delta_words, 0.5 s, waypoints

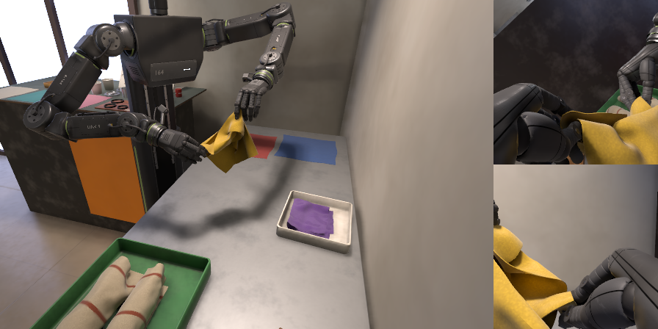R -112 334 687, 77 59 22, 49 -35 -80, 0, tips 12 33 106, 17 43 106, 5 42 106, -11 39 103, -23 40 92. L -4 252 748, -19 90 -38, 41 43 81, 0, tips 18 -56 95, 18 -65 106, 4 -35 103, -11 -38 102, -23 -40 91. Base. Camera 1383, 1 48 88, 100 -3 0

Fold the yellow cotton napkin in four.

R left 11 up 27 near 11 tipnear 16 cw 8 tipleft 9t504531486i499485494m499492496r500500500l500500500 L right 22 down 19 near 4 tipnear 1 ccw 17t498496498i500506499m500502499r500499500l500500500 B500500500
